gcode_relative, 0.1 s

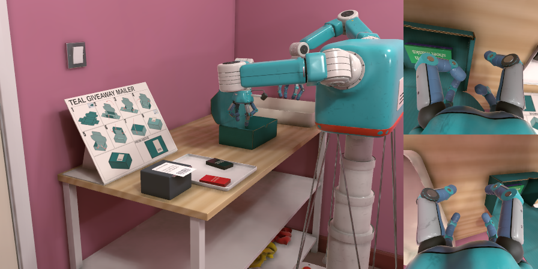R 372 -258 163, 6 27 -96, 73 65 23, 70, tips 0 -41 123, 41 0 123, 0 42 123, -41 0 123. L 436 100 115, 1 1 -100, -78 63 0, 67, tips 0 40 123, 19 0 91, 0 -40 123, -20 0 91. Base. Camera -304 1642 535, 50 -82 -27, -86 -52 0

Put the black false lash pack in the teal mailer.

T1 G91 G1 X0.0 Y0.0 Z0.0 A0.0 B0.0 C0.0 S70.2
T2 G91 G1 X-1.7 Y12.7 Z0.6 A-0.1 B0.0 C-3.8 S66.2
